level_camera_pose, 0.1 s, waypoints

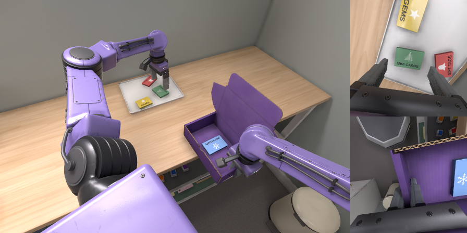R 215 592 234, 0 100 0, -47 0 88, 13. L -77 543 677, 0 100 0, -62 0 78, 94. Base. Head 53 50. Camera 1476, 0 77 64, 100 0 0
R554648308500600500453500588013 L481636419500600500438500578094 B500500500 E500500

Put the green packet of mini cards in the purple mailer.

R554648308499600500452500588000 L481647419500600500438500578094 B500500499 E499500
